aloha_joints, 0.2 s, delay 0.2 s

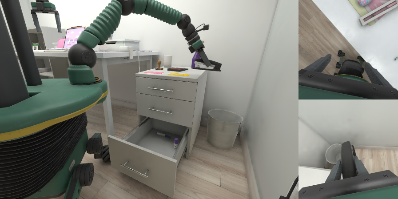R joints 54 37 -32 76 7 38 30, 183 -836 678, -9 -58 -81, -95 29 -10, 38. L joints -11 12 4 64 -1 104 15, 439 101 870, 0 0 -100, 0 -100 0, 110. Torso joints 224. Base. Camera -564 -406 747, 93 -11 -34, -12 -99 0
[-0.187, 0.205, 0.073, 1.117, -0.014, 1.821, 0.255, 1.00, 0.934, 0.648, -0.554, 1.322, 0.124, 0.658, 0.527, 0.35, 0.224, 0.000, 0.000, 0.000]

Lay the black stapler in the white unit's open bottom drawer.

[-0.186, 0.204, 0.072, 1.118, -0.014, 1.820, 0.254, 1.00, 1.047, 0.574, -0.576, 1.444, 0.105, 0.652, 0.395, 0.00, 0.224, 0.000, 0.000, 0.000]
